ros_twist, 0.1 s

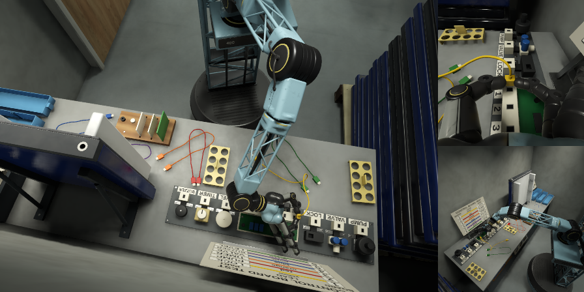R 919 83 83, 33 80 -50, 92 -39 -1, 13, tips 0 -21 157, 30 126 156, 0 15 159, -30 126 156. Base. Camera 993 -209 1140, -36 3 -93, 15 99 -3

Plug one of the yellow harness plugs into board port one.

twist: {linear: {x: -0.008, y: -0.022, z: -0.014}, angular: {x: 0.01, y: 0.00, z: -0.04}}
gripper: {position: 0.000}
thumb: {thumb_x: 0.000, thumb_y: 0.000, thumb_z: 0.000}
index: {index_x: 0.000, index_y: 0.000, index_z: 0.000}
middle: {middle_x: 0.000, middle_y: 0.000, middle_z: 0.000}
ring: {ring_x: 0.000, ring_y: 0.000, ring_z: 0.000}
cmd_vel: {linear: {x: 0.000, y: 0.000}, angular: {z: 0.00}}
